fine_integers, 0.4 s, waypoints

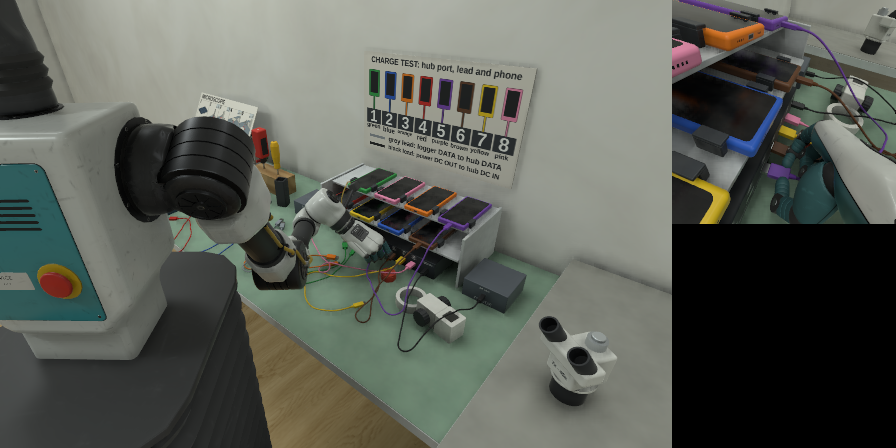R 498 -419 769, 31 -30 -90, -65 -76 3, 4, tips 17 33 107, 18 59 109, 6 45 62, -10 43 55, -22 42 50. Base. Camera -420 -365 1442, 85 6 -52, 5 -100 -4
49811,-41852,76878,27196,-9931,6088,427,1679,3287,10675,1831,5924,10867,599,4504,6247,-993,4304,5539,-2195,4176,5048,0,0,0

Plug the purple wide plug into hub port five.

50253,-42217,76989,26514,-10264,5587,0,1879,4764,9900,2171,4375,9925,599,4506,6240,-1019,4302,5588,-2157,4179,5057,-10,5,-1
